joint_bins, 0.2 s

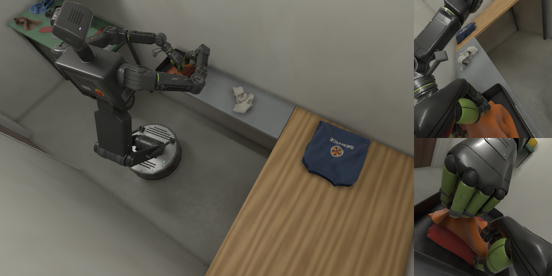R joints 48 47 -52 74 103 -65 -68, 519 -244 67, 3 11 -99, 25 96 12, 38, tips 15 20 124, 21 73 125, 4 73 125, -13 73 122, -28 75 109. L joints 74 -5 -90 68 92 -52 -31, 415 -207 107, 0 0 -100, 14 99 0, 0, tips 13 -48 122, 22 -48 125, 1 -52 126, -13 -47 122, -28 -49 110. Torso joints 444. Base. Camera -444 -830 1170, 38 20 -90, 38 -92 -4

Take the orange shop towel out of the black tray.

126 127 129 126 129 130 125 101 128 128 128 128 128 128 128 128 128 128 128 128 128 128 128 128 128 128 128 128 128 128 0 128 128 128 128 128 128 128 128 128 128 128 128 128 128 128 128 128 128 128
